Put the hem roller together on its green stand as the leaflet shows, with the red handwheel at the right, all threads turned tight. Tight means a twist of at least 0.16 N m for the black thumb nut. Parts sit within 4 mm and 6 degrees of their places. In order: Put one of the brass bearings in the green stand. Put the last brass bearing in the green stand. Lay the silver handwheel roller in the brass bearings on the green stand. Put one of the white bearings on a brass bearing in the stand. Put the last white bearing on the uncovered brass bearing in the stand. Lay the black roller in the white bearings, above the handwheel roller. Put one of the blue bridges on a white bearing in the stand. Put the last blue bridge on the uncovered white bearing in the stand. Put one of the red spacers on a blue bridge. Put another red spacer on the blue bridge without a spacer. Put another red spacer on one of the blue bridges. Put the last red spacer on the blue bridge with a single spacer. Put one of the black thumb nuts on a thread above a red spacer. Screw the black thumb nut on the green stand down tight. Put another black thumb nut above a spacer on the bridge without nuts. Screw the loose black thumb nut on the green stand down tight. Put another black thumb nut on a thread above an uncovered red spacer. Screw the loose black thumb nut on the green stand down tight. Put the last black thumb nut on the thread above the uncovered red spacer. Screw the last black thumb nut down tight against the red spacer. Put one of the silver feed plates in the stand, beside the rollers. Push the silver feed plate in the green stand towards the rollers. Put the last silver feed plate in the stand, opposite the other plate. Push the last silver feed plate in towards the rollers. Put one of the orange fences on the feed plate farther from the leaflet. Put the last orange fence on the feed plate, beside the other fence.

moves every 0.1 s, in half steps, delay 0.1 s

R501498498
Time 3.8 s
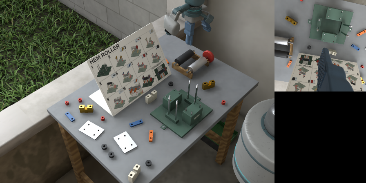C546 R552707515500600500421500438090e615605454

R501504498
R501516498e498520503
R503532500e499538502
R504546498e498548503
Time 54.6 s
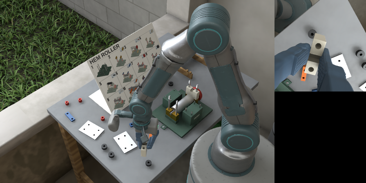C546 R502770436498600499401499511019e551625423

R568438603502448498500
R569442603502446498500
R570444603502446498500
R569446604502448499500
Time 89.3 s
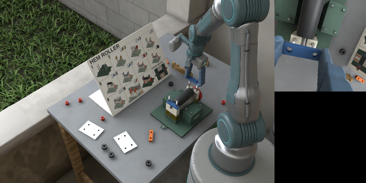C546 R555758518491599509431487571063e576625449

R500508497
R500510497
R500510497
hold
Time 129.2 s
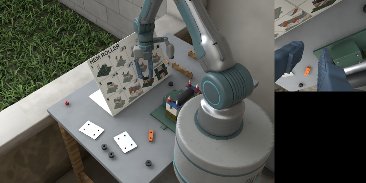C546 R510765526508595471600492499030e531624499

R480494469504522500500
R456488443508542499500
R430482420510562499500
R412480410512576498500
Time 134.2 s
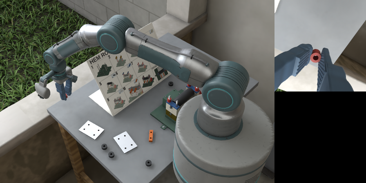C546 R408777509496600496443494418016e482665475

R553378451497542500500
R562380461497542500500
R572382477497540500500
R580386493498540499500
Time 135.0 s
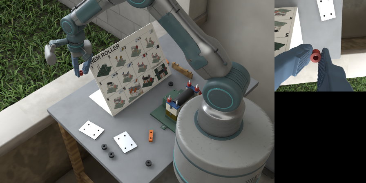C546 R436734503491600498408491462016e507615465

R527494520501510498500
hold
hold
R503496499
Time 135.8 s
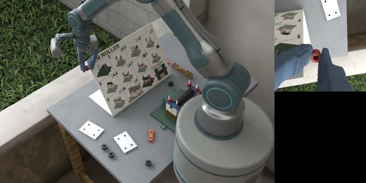C546 R440733506492600498405492469016e511612466

hold
hold
hold
hold
B495496500
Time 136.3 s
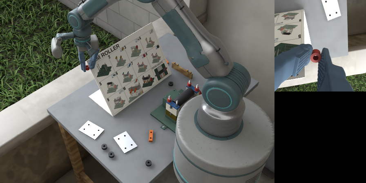C546 R441732507492600498405492469016e511612467

B486489500
B475480500
B465473500
B458467499
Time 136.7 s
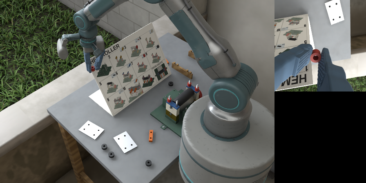C546 R449733505492600498405492468016e518612465

R503498499499500502500 B452462499
B449459499
B448459500
B450460500
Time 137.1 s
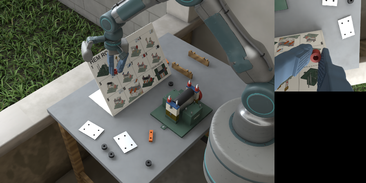C546 R475732499492600498405491469016e542612460

B454463500
B460468499
B467475499
B477482500
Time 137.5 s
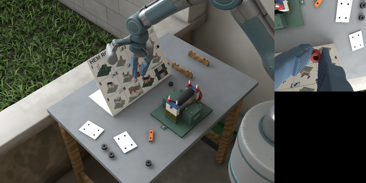C546 R498732494491600498405491469016e565612454

B488490500
hold
hold
hold
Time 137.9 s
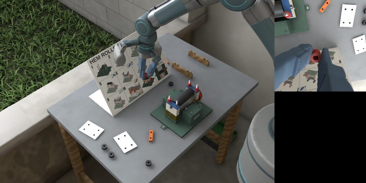C546 R503733493491600498405491469016e573613453

hold
R507494498
hold
hold
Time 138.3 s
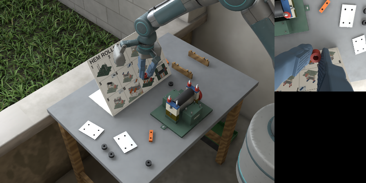C546 R503732493491600498405491469016e573612452

hold
R503500499
R504510499e497518503
R504526499e497532503
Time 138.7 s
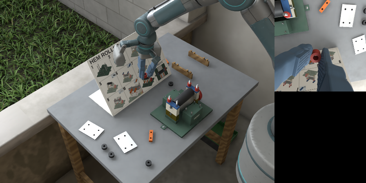C546 R503733493492600498405491469016e573612452

R504540499e497544503
R502548501e494550505
R503548499e494552505
R503544499e497550503
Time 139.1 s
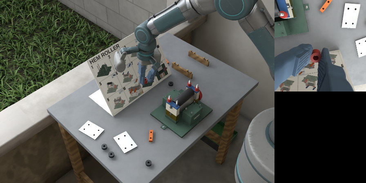C546 R503742493492600498405491469016e573620453

R503540499e497548501
R504542499e497550503
R502542501e497550503
R502542501e497550503
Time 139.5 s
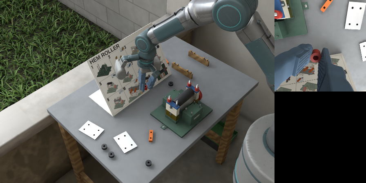C546 R503752493492600498405491469016e573629453

R502542501e497548503
R504542499e497546503
R504538499e497544501
R503536499e499544502
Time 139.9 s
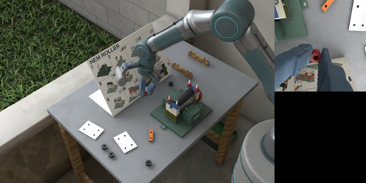C546 R503761493492600498405491469016e573639453

R503532499e500544500
R503522499e502536501
hold
R502498501
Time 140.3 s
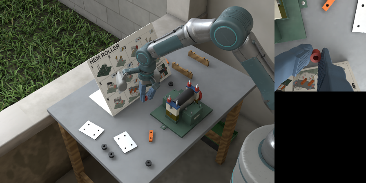C546 R503767493491600498405491469016e573647452

hold
hold
hold
R521468494
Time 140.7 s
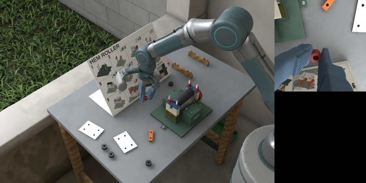C546 R503767493492600498405491469016e573647452

R542438488
R576424478
R606438470
R619458466
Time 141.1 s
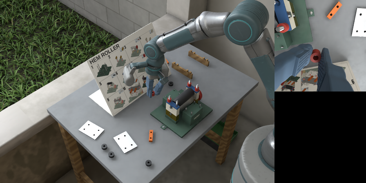C546 R514756489491600499405491469016e582639448

R618478465
R592502474
R562516482
R530516491
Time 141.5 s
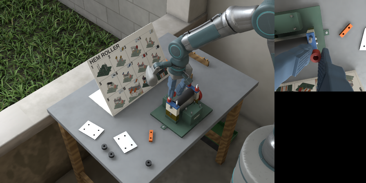C546 R535753483491600498405490469016e598628441

hold
hold
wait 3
R501500498
hold
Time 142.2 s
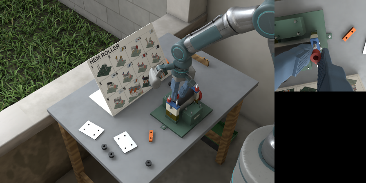C546 R537755483492600498405491469016e599628440

hold
hold
R505500497
R507504498497500501500
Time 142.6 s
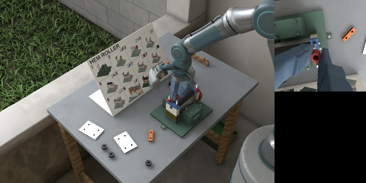C546 R537755483492600498405491469016e598628441

R507510498
R504514499
R503512499
R503510499
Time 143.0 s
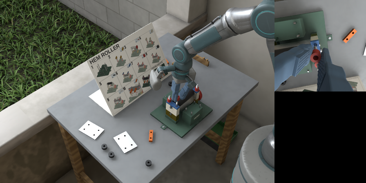C546 R537758482491600497405491469016e598629442

R503510499
R503510499
R503510499
R503510499
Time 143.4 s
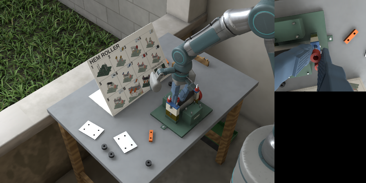C546 R537760482491600497405491469016e596629443

hold
hold
hold
R503502499
R503506499
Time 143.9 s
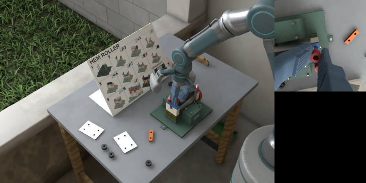C546 R537762482491600497405491469016e596630443

R503518499
R503526499
R503524499
R503516499
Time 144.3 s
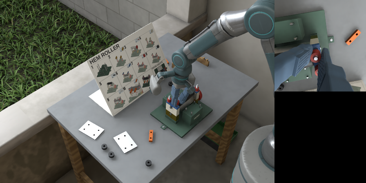C546 R537765482491600497405491469016e594631445

R503510499
R503506499500500500510
R501502498500500500508
R499498497
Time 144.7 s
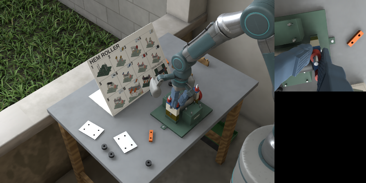C546 R537768482491600497405491469016e592632446

hold
hold
hold
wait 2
R503466499
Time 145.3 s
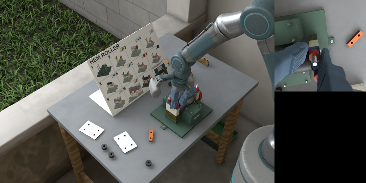C546 R537769482491600497405491469024e592633446

R501434498500498500500
R494426486500492500500
R486444466501484498514
R465474433501472496500
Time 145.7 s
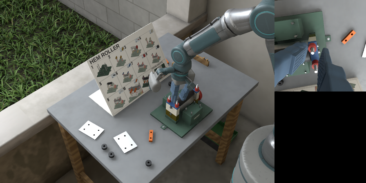C546 R536757480491600497407491465024e597629441

R450500406501464496500
R441524391502460496500
R440536388502460496500
R440546389502458497500
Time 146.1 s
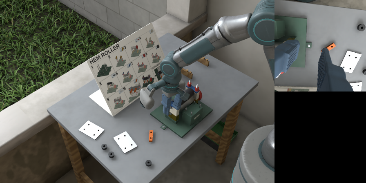C546 R526758461495600497418495443038e593629434

R442552390501458498500
R446558395501458498500
R449564399501458499500
R453572409502460499500
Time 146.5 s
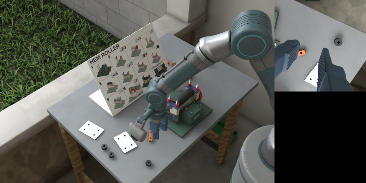C546 R513770439499600499439499421038e579635427

R460576423500464500500
R476572449500470500500
R490558472501478502500
R498532490
